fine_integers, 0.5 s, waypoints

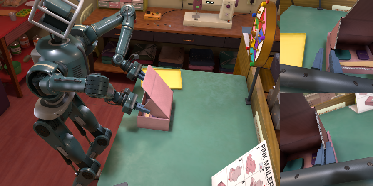R 498 -112 970, 94 -3 -35, -5 -100 -4, 2. L 462 135 987, 86 -3 -50, -9 -99 -10, 17. Base. Camera 658 -1123 1848, -15 78 -60, 98 19 -1
49795,-11237,96991,-25733,979,-17923,175,46182,13480,98737,-26798,2080,-15427,1674,0,0,0

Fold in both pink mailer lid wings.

49821,-11187,97011,-25802,1005,-18021,0,47793,19389,103781,-26674,7289,-12776,5530,13,1,0
